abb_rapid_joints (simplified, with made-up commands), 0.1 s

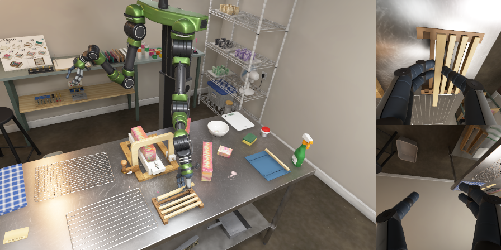R joints 5 10 137 -38 -101 -103, 548 -317 300, 64 0 -77, 0 100 0, 79, tips 0 -48 146, 12 48 147, -12 48 147. L joints 45 31 69 -17 -57 -147, 542 703 78, 14 6 -99, 32 94 10, 9, tips 0 13 144, 12 -13 146, -12 -13 146. Torso joints 729. Base. Camera 1222 1229 1078, -64 -51 -58, -66 74 8
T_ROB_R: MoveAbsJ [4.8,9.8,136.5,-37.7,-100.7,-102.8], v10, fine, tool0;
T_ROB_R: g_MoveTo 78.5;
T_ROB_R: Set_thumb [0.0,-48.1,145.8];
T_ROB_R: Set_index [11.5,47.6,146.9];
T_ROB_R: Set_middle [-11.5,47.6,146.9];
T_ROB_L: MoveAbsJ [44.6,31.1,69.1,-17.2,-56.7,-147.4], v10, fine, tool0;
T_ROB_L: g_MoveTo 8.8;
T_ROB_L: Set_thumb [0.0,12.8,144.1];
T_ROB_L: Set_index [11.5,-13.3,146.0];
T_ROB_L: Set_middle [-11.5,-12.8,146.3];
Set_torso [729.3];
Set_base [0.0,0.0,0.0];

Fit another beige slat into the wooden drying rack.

T_ROB_R: g_MoveTo 79.0;
T_ROB_R: Set_thumb [0.0,-48.3,145.8];
T_ROB_R: Set_index [11.5,47.9,146.9];
T_ROB_R: Set_middle [-11.5,47.9,146.9];
T_ROB_L: MoveAbsJ [44.4,31.2,63.9,-17.7,-51.5,-145.9], v300, fine, tool0;
T_ROB_L: g_MoveTo 0.0;
T_ROB_L: Set_thumb [0.0,1.2,139.6];
T_ROB_L: Set_index [11.5,-0.3,141.0];
T_ROB_L: Set_middle [-11.5,1.1,140.3];
